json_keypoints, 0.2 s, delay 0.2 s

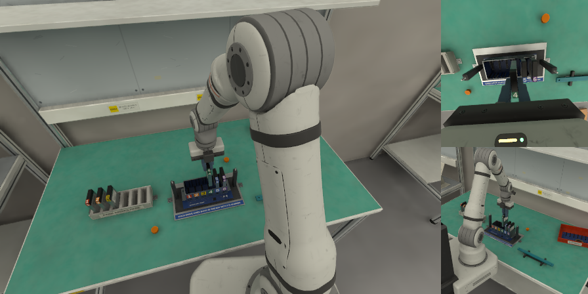R 467 169 176, -1 0 -100, 19 -98 0, 13. Base. Camera 4 146 775, 68 -4 -73, -5 -100 0
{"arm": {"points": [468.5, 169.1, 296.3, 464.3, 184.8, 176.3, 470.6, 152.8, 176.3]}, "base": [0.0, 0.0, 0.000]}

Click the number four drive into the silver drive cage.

{"arm": {"points": [469.2, 168.9, 287.6, 465.3, 179.6, 167.7, 469.1, 159.9, 167.5]}, "base": [-0.1, 0.0, 0.000]}
